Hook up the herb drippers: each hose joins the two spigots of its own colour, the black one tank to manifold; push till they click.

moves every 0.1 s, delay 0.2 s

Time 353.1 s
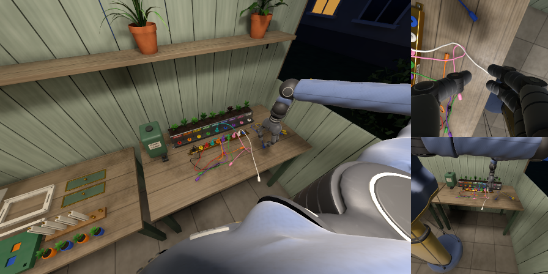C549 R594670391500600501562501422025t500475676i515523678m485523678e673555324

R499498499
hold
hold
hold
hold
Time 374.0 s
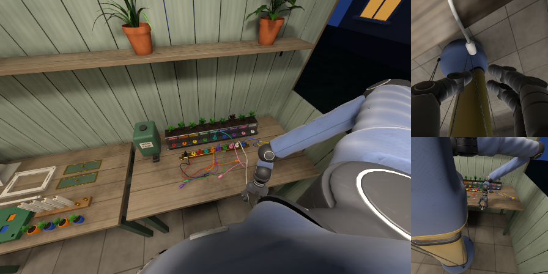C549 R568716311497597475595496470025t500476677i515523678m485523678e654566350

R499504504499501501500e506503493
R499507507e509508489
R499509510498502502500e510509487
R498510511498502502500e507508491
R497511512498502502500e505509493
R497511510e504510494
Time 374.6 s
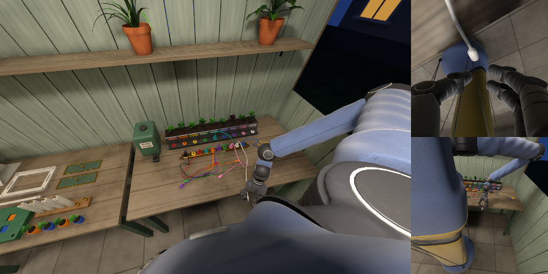C549 R567720315494596473595497468025t500476677i515523678m485523678e656570347

R498510508i500499500m500499500e503510495
R498507505t500504499i500497499m500496499e503507496
R498503502t500501500i500499500m500499500e502504497
Ri500499500m500499500e502502497
hold
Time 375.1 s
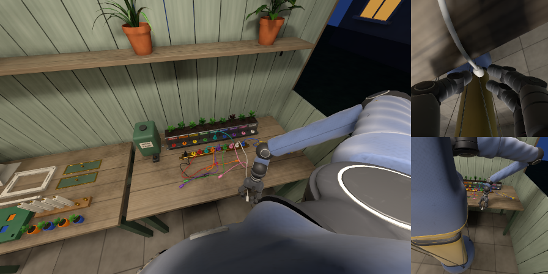C549 R566726319492595471594498467022t500477676i515522678m485522678e656575345

R499499499
Rt500504500i500496500m500496500
Ri500495500m500495500
R500499499t500505500i500495500m500495500
Rt500505500i500495500m500495500
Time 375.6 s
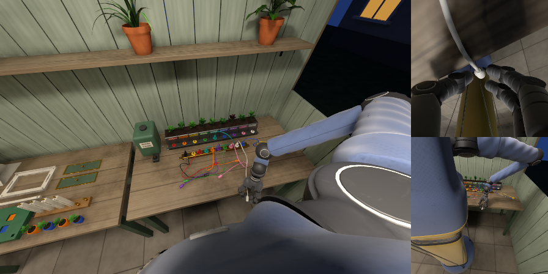C549 R566726320492595471594498467017t500480676i515519678m485519678e656575345

Rt500505500i500495500m500495500
Rt500502500i500498500m500495500
Rt500499500i500500499m500494500
Ri500500499m500494500
Rt500501499i500498499m500498499
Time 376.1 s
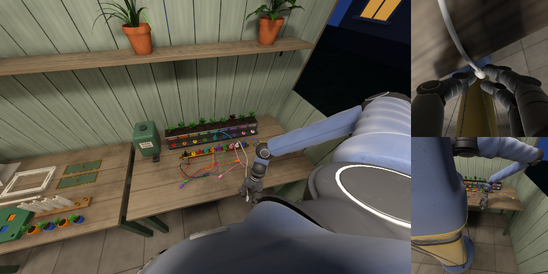C549 R566726320492595471594498467009t500483677i515516679m485512678e656575345

Rt500513495i500490497m500493496
Rt500523490i500481493m500486493
Rt500529485i500475489m500480490
Rt500525486i500473487m500485492
Rt500524487i500470486
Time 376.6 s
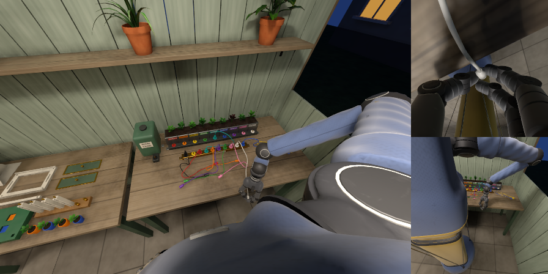C549 R566726320492595471594498467000t500488675i515517679m485500673e656575345

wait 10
R499498499t500523488i500469485
R499494498
R500490498
R500485497
R500482496
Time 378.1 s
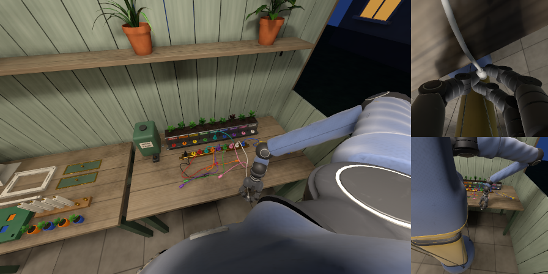C549 R566725320492595471594498466000t500489675i515517679m485499673e657574344

R500483496
R500486497
R499492498
hold
hold
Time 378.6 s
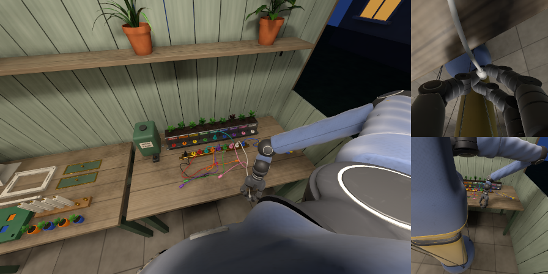C549 R566717319492596472594498466000t500489675i515517679m485499673e660571341

R500499499t500522489
R500498499
R502492503
R505485508
R510478517501500501500
